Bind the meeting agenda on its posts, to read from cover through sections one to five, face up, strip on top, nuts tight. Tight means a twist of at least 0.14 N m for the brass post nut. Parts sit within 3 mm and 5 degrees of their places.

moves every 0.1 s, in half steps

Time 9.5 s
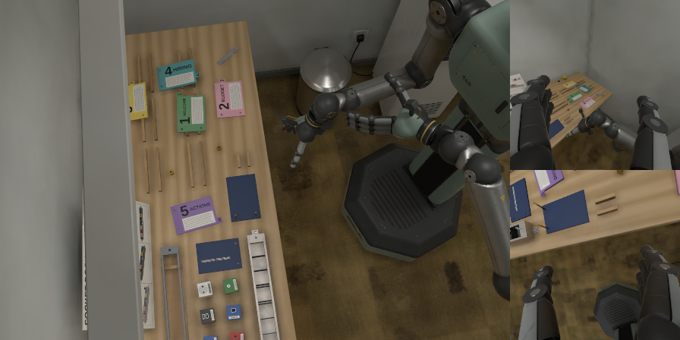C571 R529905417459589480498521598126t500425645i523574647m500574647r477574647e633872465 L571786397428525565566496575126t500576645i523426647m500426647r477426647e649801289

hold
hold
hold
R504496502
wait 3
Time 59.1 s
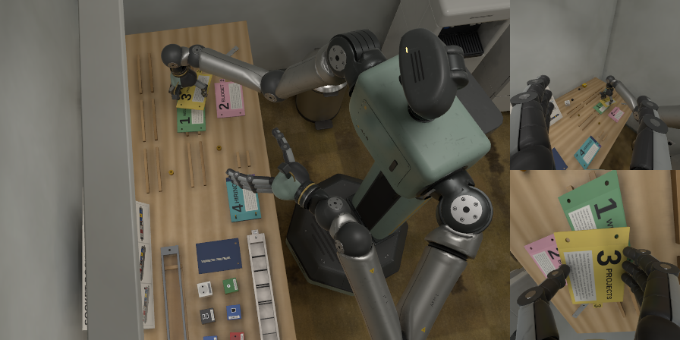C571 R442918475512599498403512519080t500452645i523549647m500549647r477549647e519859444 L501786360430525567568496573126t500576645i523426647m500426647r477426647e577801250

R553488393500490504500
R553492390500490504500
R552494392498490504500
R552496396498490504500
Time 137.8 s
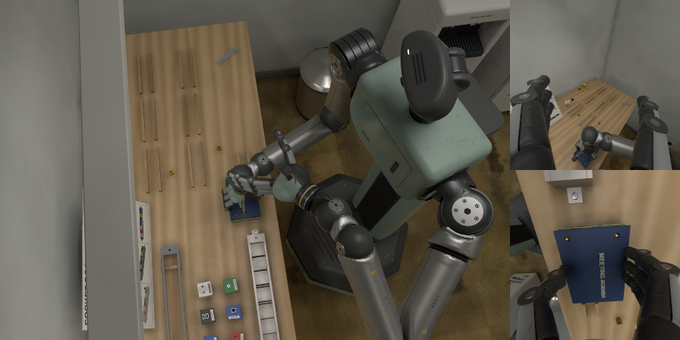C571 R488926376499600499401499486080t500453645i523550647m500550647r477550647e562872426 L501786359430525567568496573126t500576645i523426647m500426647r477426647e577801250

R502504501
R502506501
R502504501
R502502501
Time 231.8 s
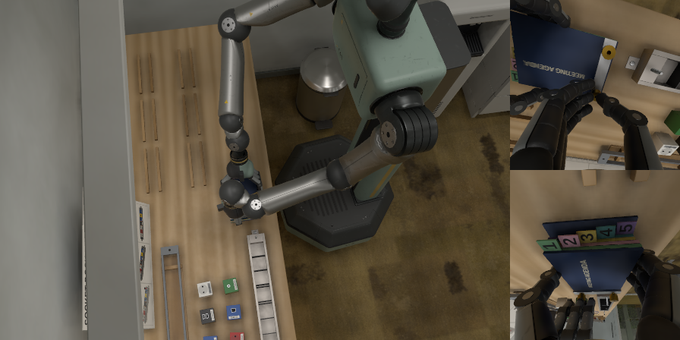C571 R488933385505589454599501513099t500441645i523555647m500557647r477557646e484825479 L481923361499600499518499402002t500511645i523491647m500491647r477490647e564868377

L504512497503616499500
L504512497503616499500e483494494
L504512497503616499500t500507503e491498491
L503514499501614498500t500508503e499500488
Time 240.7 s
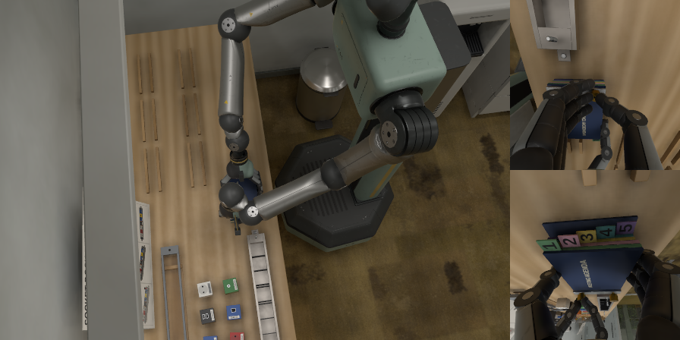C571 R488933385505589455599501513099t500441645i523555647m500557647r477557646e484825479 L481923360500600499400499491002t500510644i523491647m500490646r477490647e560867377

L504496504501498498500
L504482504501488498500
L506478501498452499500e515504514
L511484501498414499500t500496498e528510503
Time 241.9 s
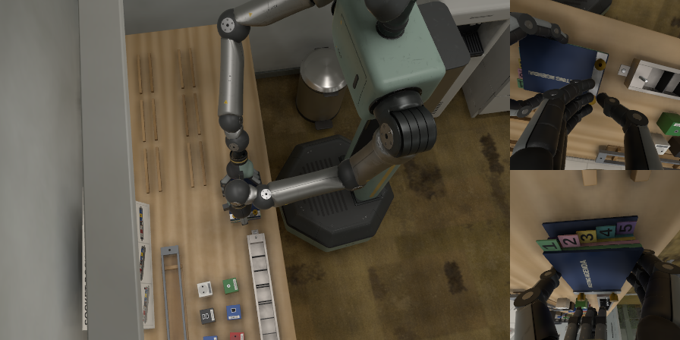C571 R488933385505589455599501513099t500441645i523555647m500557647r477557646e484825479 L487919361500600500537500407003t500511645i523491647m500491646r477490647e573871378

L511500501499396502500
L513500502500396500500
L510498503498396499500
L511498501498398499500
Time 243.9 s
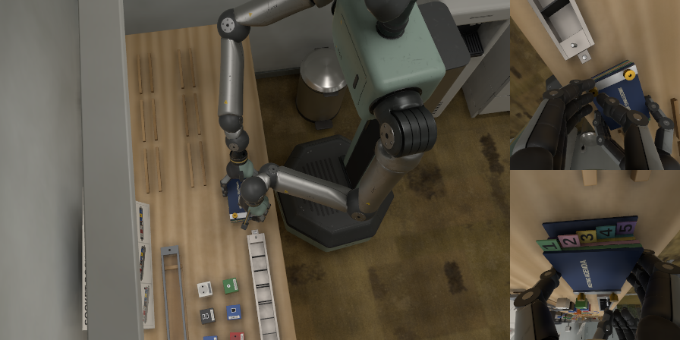C571 R488933385505589455599501513099t500441645i523555647m500557647r477557646e484825479 L498919363500600500405500531003t500511645i523491647m500491646r477490647e578869354

L511498501498396499500e500498491
L510498503500404500500e501500494
L508500502500438500500e499500497
hold
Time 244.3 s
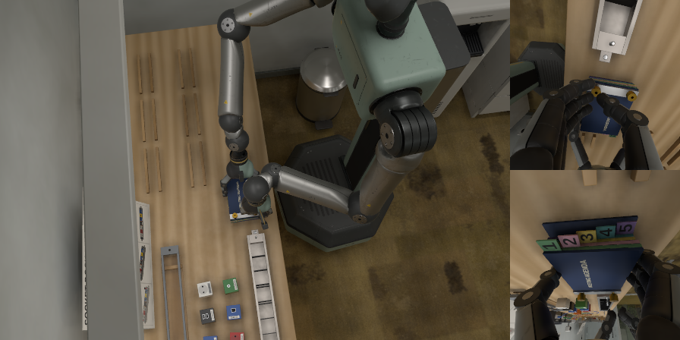C571 R488933385505589455599501513099t500441645i523555647m500557647r477557646e484825479 L499919363500600500403500475003t500511645i523491647m500491646r477490647e579868352

hold
hold
L501510503
L500522504
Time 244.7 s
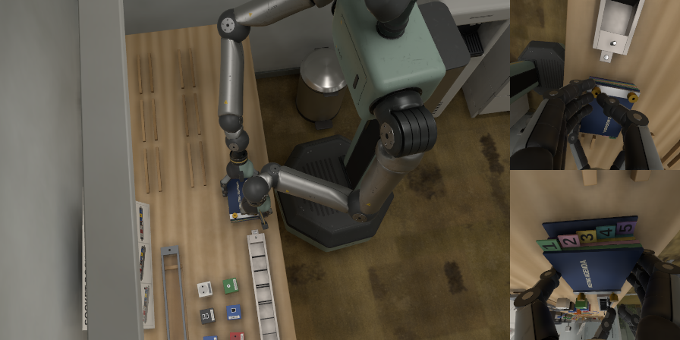C571 R488933385505589455599501513099t500441645i523555647m500557647r477557646e484825479 L499920363500600500403500476003t500511645i523491647m500491646r477490647e579869353

L501524503
L502520501500508500500
L502514501500548500500
L503514499501590498500t500501501
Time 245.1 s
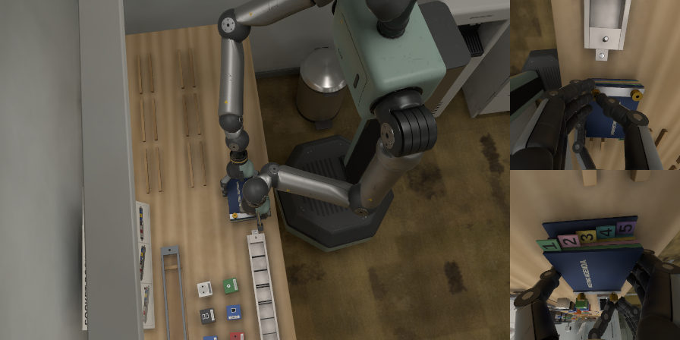C571 R488933385505589454599501513099t500441645i523555647m500557647r477557646e484825479 L499923363499600500400499499002t500510644i523491647m500490646r477490647e580870358

L503514499501610498500
L504514502501616498500t500502502
L504514502501614498500
L504514502501616498500
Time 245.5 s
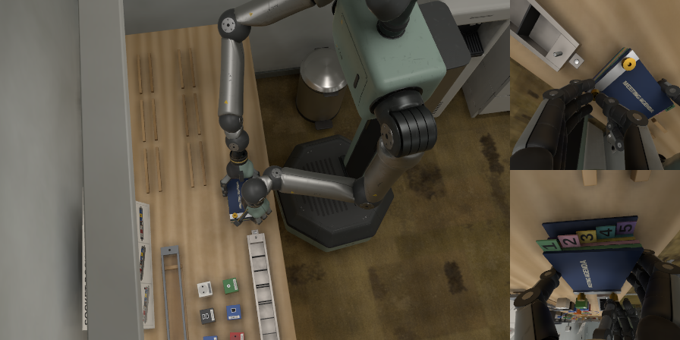C571 R488933385505589454599501513099t500441645i523555647m500557647r477557646e484825479 L498923363500600500435500576002t500510644i523491647m500490646r477490647e583871363

L504514502501614498500t500503503
L504514502501612498500
L505514503500614500500t500504503
L506514501500616500500
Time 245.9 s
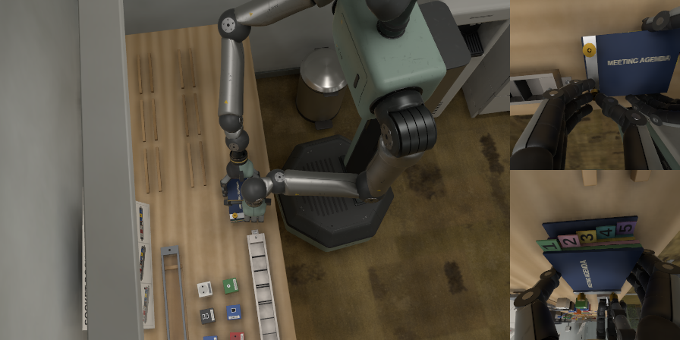C571 R488933385505589454599501513099t500441645i523555647m500557647r477557646e484825479 L498922364499600500515500599002t500509644i523491647m500489647r477490647e586872368

L506514501501614498500t500505503
L505514503501614498500t500506503
L505514503501614498500m500502500
L505514503501614498500t500507502
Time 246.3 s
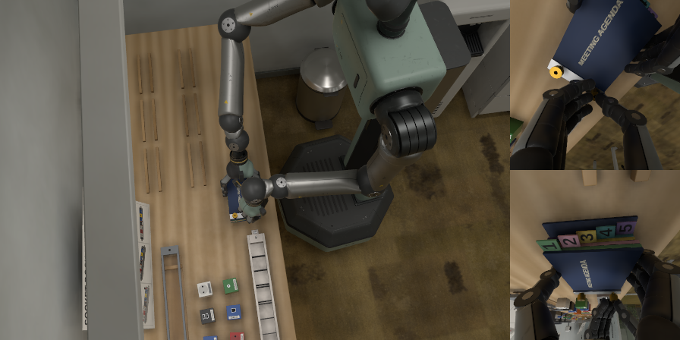C571 R488933385505589454599501513099t500441645i523555647m500557647r477557646e484825479 L498922364500600500585500553002t500509645i523491647m500490647r477490647e587872373

L505514503503614499500m500503500
L505512503502614501500
L508512502500616500500t500507503
L508512502501614498500
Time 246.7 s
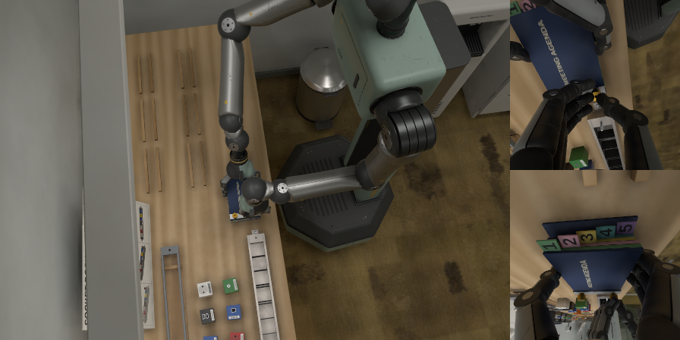C571 R488933385505589454599501513099t500441645i523555647m500557647r477557646e484825479 L498922364499600500595500470002t500511645i523491647m500491647r477490647e587872378

L508512502501614498500m500501500
L509512500501614498500
L509512500503614499500
L507512499503614499500
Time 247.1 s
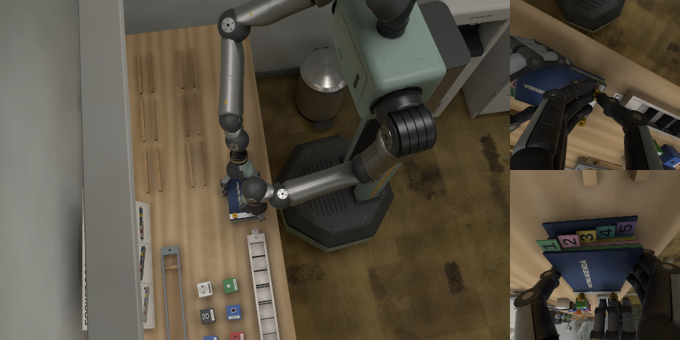C571 R488933385505589454599501513099t500441645i523555647m500557647r477557646e484825479 L498922364500600500539500408002t500511645i523491647m500492647r477490647e584872383

L505512498503614499500m500500501
L505512498503614499500m500499500
L504512497502616501500
L504512497502616501500e491500500
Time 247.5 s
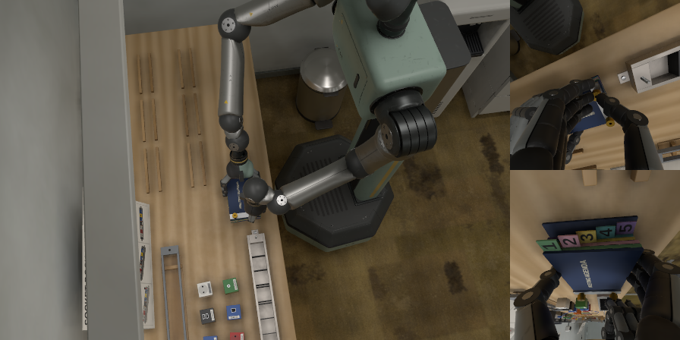C571 R488933385505589454599501513099t500441645i523555647m500557647r477557646e484825479 L499922364499600500455499411002t500511645i523491647m500491647r477490647e580871387

L504514497501616498500e497502492
L503514499501614498500e498502490
L501514498503614499500t500507503e500500491
L501514498503608499500e499500493
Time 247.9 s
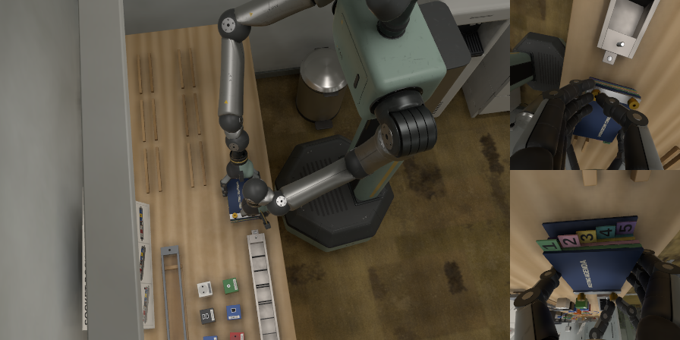C571 R488933385505589455599501513099t500441645i523555647m500557647r477557646e484825479 L499923363499600500403499474003t500511644i523491647m500490647r477490647e579871387

L502514501501568498500e499500493
hold
L504514502501504498500
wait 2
Lt500508504
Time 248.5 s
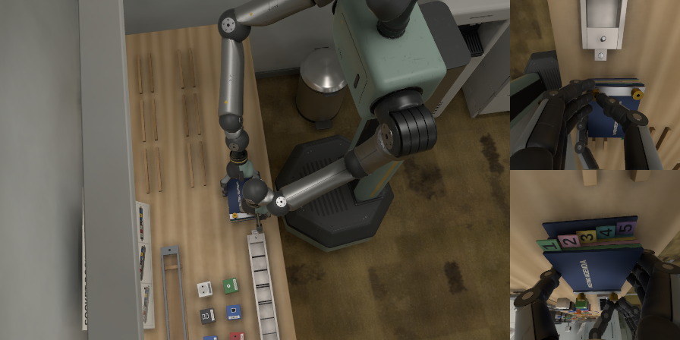C571 R488933385505589454599501513099t500441645i523555647m500557647r477557646e484825479 L498923363499600499400499494003t500511644i523491647m500490647r477490647e579871387

Le512504486
L504512502t500509504
L504502502e510502494
L504486502e506500501
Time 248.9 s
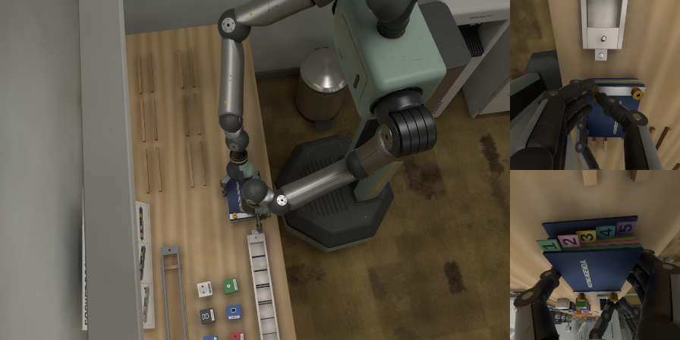C571 R488933385505589455599501513099t500441645i523555647m500557647r477557646e484825479 L499922363500600500400500494004t500512646i523491647m500490647r477490647e580871386

L502478501500466500500
L502478501498420499500t500499499
L504486502498396499500t500494498
L504494502498386499500t500494497
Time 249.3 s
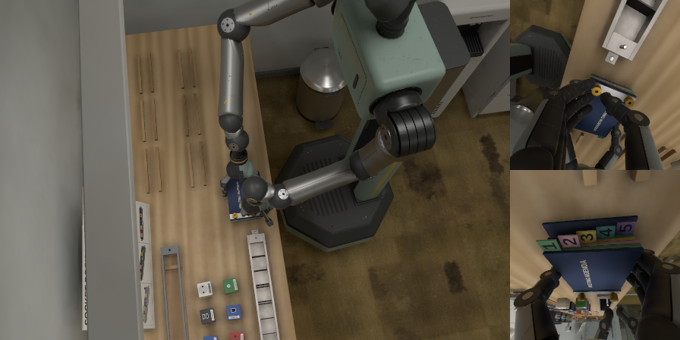C571 R488933385505589454599501513099t500441645i523555647m500557647r477557646e484825479 L499918363500600500416500446008t500516647i523491647m500490647r477490647e583872385

L502500501500388500500t500495498
L500500500500386500500
L501498503498386499500
L500498504498386499500
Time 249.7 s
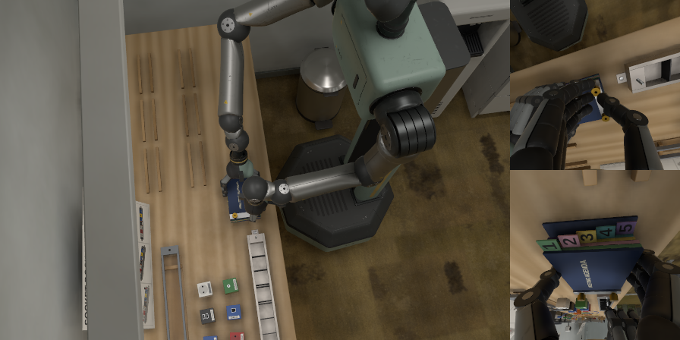C571 R488933385505589455599501513099t500441645i523555647m500557647r477557646e484825479 L499918364500600500487500401004t500512645i523491647m500490647r477490647e586872380

L499498502498390499500
L500498500498388499500
L500500500499388502500
L499500502499388502500
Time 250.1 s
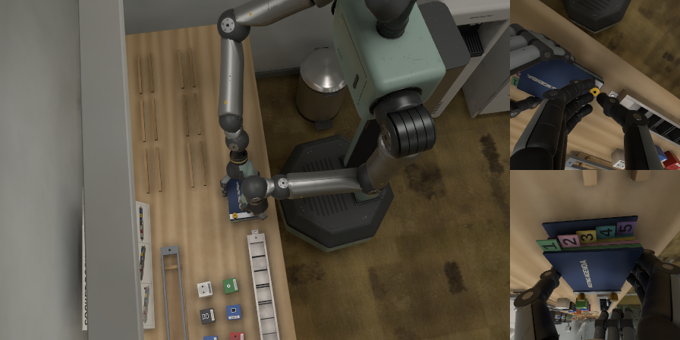C571 R488933385505589455599501513099t500441645i523555647m500557647r477557646e484825479 L499918364500600500566500425004t500512645i523491647m500490647r477490647e588872375

L499500502498386499500
L498500499498386499500
L499500497500388500500
L500500500500388500500
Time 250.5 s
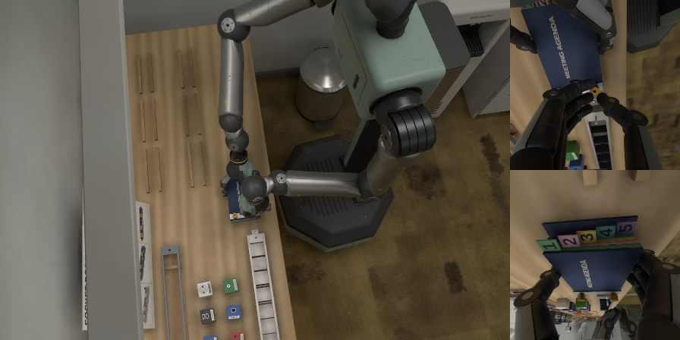C571 R488933385505589455599501513099t500441645i523555647m500557647r477557646e484825479 L498918364500600500600500501004t500512645i523491647m500490647r477490647e587872369

L500500500498386499500
L501500498498388499500
L501500498497388501500
L501500498499388502500
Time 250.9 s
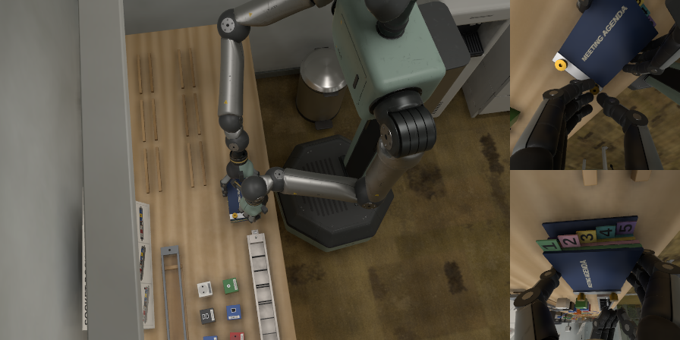C571 R488933385505589455599501513099t500441645i523555647m500557647r477557646e484825479 L498919364500600500565500576004t500512645i523491647m500490647r477490647e585871363

L501498498500386500500
L502498501498390499500
L501500498498386499500
L503500499500388500500
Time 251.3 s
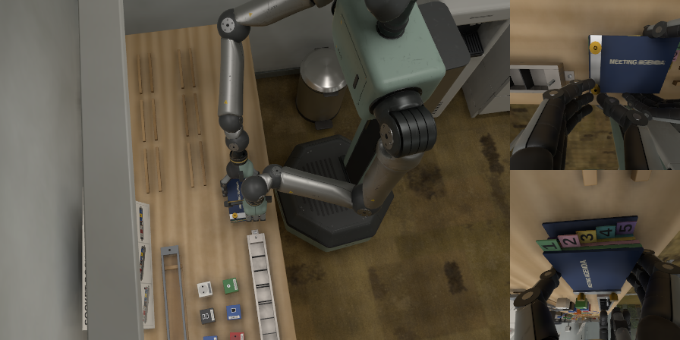C571 R488933385505589455599501513099t500441645i523555647m500557647r477557646e484825479 L498919363500600500483500599004t500512645i523491647m500490647r477490647e581870357

L503498499500388500500e475490470
L503498499498386499500e479490474
L503498499498388499500e489496490
L504500502500388500500e498500499
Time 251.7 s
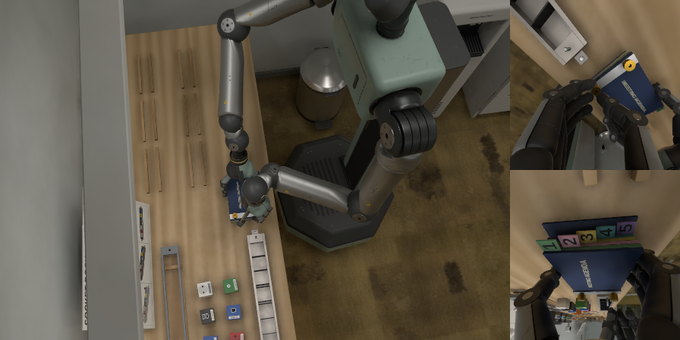C571 R488933385505589455599501513099t500441645i523555647m500557647r477557646e484825479 L499919363500600500414500551004t500512645i523491647m500490647r477490647e578868353

L504498502500388500500e496500498
L503498504498388499500e496498498
L501498503498422499500
L502500501500468500500
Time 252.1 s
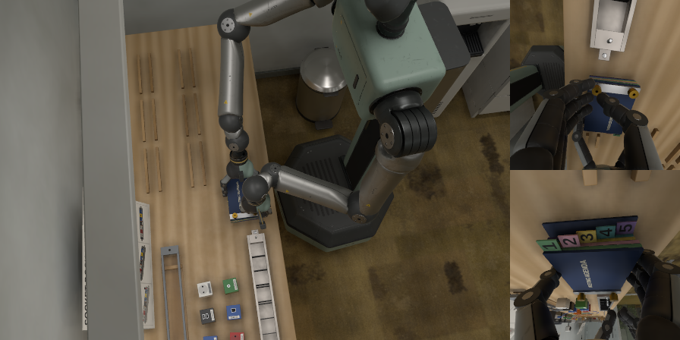C571 R488933385505589455599501513099t500441645i523555647m500557647r477557646e484825479 L499919364500600500402500478004t500512645i523491647m500490647r477490647e578868352

L500500500500494500500
hold
hold
L502506501
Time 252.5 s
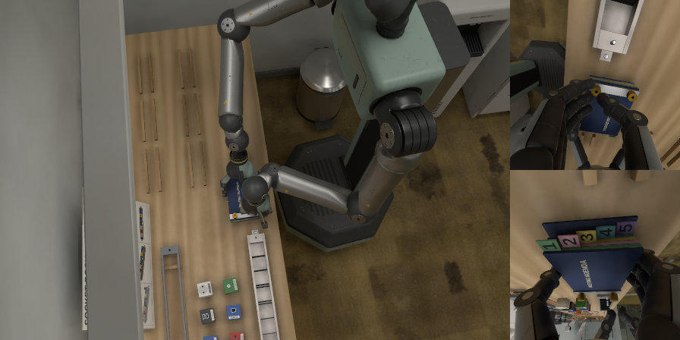C571 R488933385505589455599501513099t500441645i523555647m500557647r477557646e484825479 L499919363500600500403500475004t500512645i523491647m500490647r477490647e578868352

L502520501
L502526501
L502524501
L502514501500534500500
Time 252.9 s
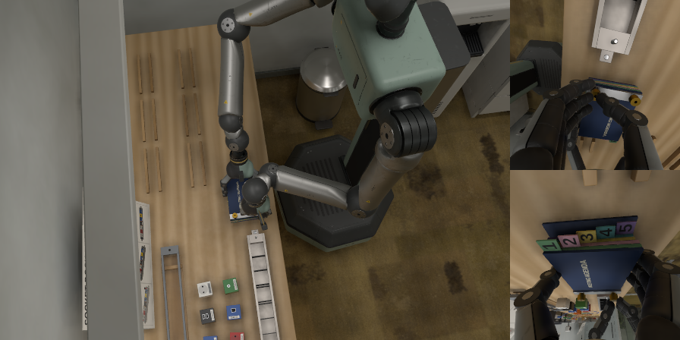C571 R488933385505589455599501513099t500441645i523555647m500557647r477557646e484825479 L498923363500600500403500475003t500510644i523491647m500490647r477490647e578869356

L504514502500582500500
L504514502500608500500
L504514500501614498500t500502501
L504514502501612498500
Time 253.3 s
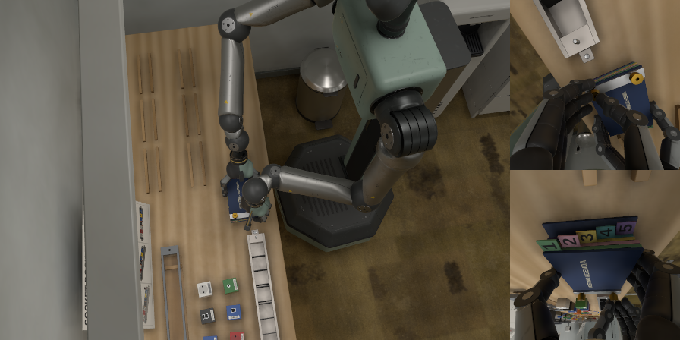C571 R488933385505589454599501513099t500441645i523555647m500557647r477557646e484825479 L498923363499600500411499545003t500510644i523491647m500490646r477490647e582871362

L504514502501614498500
L504514502501614498500
L505514503500616500500t500503502
L505514503500614500500m500501501
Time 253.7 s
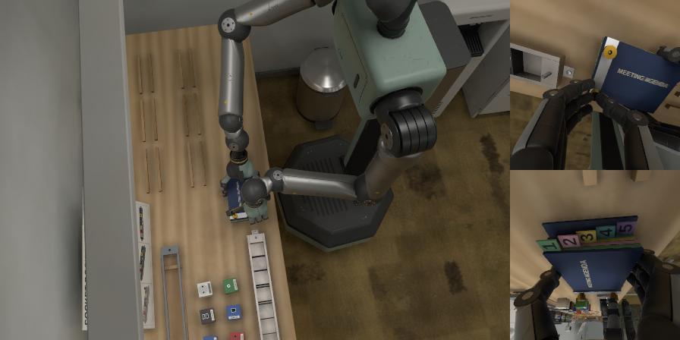C571 R488933385505589454599501513099t500441645i523555647m500557647r477557646e484825479 L498923363499600500476500597003t500510644i523491647m500490646r477490647e585872367

L505514503501616498500
L505514503501614498500
L505514503501614498500t500503502m500501501
L505514503501614498500t500504502m500501501
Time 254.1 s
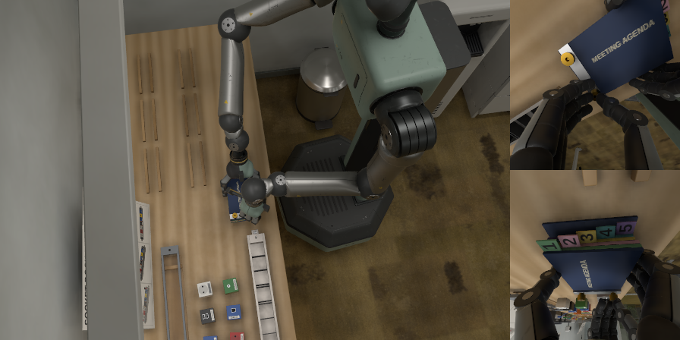C571 R488933385505589454599501513099t500441645i523555647m500557647r477557646e484825479 L497923364500600500558500581003t500511644i523491647m500490647r477490647e587872372

L507514504500614500500
L507514504500616500500
L507512504501616498500
L507512504501614498500
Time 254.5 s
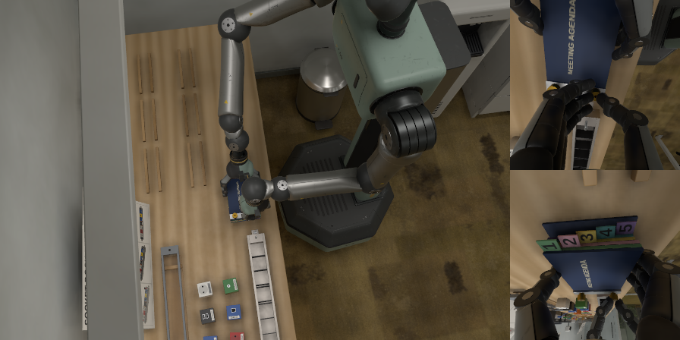C571 R488933385505589454599501513099t500441645i523555647m500557647r477557646e484825479 L498923364499600499600501509003t500511645i523491647m500491647r477490647e587872376

L507512504501616498500t500504502
L508512502501614498500
L507512499503614499500
L507512499503616499500
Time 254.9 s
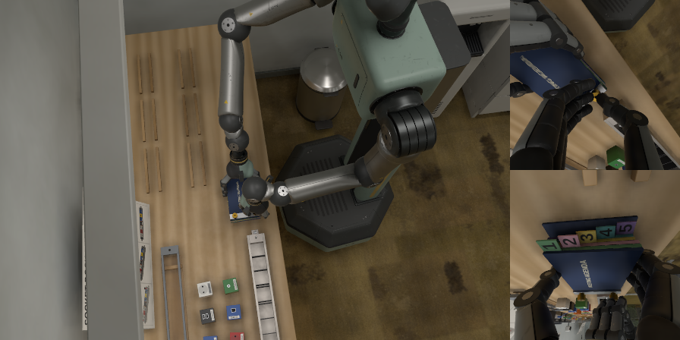C571 R488933385505589454599501513099t500441645i523555647m500557647r477557646e484825479 L498923364499600500571500430003t500511645i523491647m500491647r477490647e585872381

L505512498501614498500m500500499
L505512498500614500500
L504512500502614501500
L503512499503614499500t500504503
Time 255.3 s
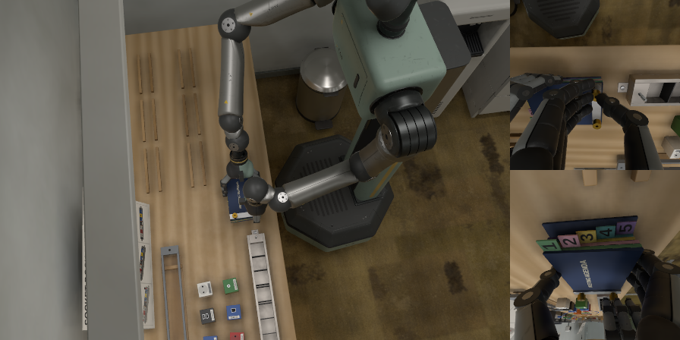C571 R488933385505589454599501513099t500441645i523555647m500557647r477557646e484825479 L499923364499600499493499400003t500511645i523491647m500491646r477490647e582871385

L503512499501616498500e481498506
L503512499503614499500e492500498
L503514499503616499500e498500495
L502514501503616499500e496500494
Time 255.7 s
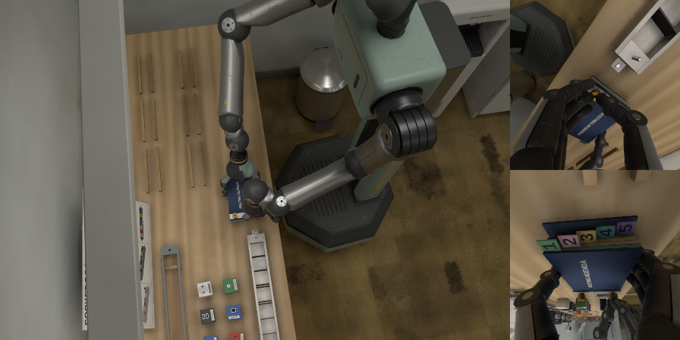C571 R488933385505589454599501513099t500441645i523555647m500557647r477557646e484825479 L499923363499600500420499440002t500510645i523491647m500491646r477490647e579871387

L504514502501614498500e499500493
L504514502501580498500e502502492
L504514502501536498500t500506503m500500501
L505514503
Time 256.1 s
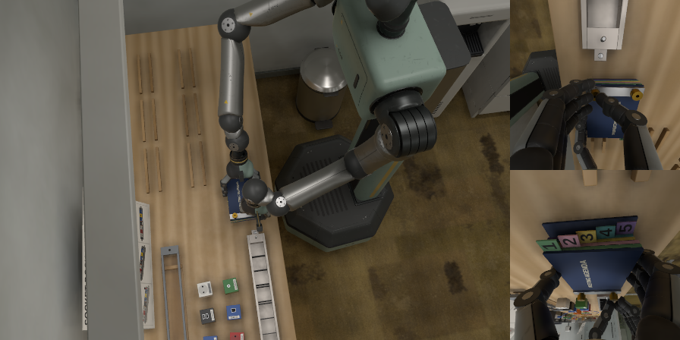C571 R488933385505589454599501513099t500441645i523555647m500557647r477557646e484825479 L498923363499600499400499493002t500510645i523491647m500490646r477490647e579871387

L505514503501502498500
Lt500506502
Lt500507502
Lm500499500e510502485
